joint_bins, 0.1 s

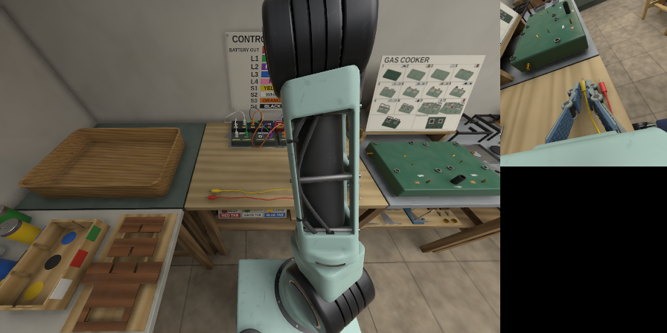R joints -29 27 -38 137 -70 39 -29, 355 -254 46, 0 -79 -61, -100 3 -5, 12. Torso joints 292. Base. Camera -3 134 565, 65 0 -76, -1 -100 0

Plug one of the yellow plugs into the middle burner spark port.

130 119 132 120 147 135 116 0 128 128 128 128
